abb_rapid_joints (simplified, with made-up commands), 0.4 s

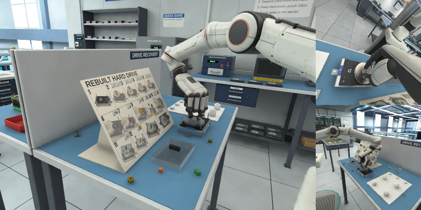R joints 19 65 43 -65 141 111, 617 -262 65, -3 -2 -100, -100 9 3, 5, tips 22 46 175, 30 82 177, 9 62 105, -14 57 94, -30 56 84. Torso joints 590. Base. Camera 182 433 369, 66 -69 -31, -71 -70 4
MoveAbsJ [19.5,64.9,42.7,-65.5,141.3,111.1], v10, fine, tool0;
g_MoveTo 5.2;
Set_thumb [21.7,45.7,175.2];
Set_index [30.3,82.4,177.5];
Set_middle [9.1,61.9,105.4];
Set_ring [-14.2,57.1,93.9];
Set_little [-30.0,55.6,84.2];
Set_torso [590.3];
Set_base [0.0,0.0,0.0];

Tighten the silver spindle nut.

MoveAbsJ [17.4,60.1,50.5,-64.9,132.0,106.9], v80, fine, tool0;
g_MoveTo 1.9;
Set_thumb [20.1,49.9,176.8];
Set_index [28.1,84.3,177.5];
Set_middle [9.1,62.0,104.9];
Set_ring [-14.2,57.2,93.9];
Set_little [-30.5,55.7,83.9];
Set_base [0.0,0.2,0.0];
